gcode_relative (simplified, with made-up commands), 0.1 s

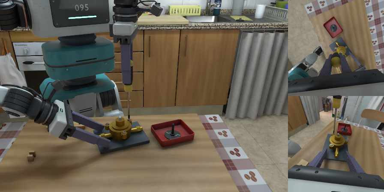R 415 -54 43, 13 79 -60, 99 -16 0, 76. L 408 44 216, 0 0 -100, 81 -59 0, 28. Base. Camera 1007 -244 484, -77 45 -45, 50 87 0

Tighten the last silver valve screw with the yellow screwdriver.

T2 G91 G1 X0.1 Y0.0 Z-0.4 A0.0 B0.0 C9.1 S0.0
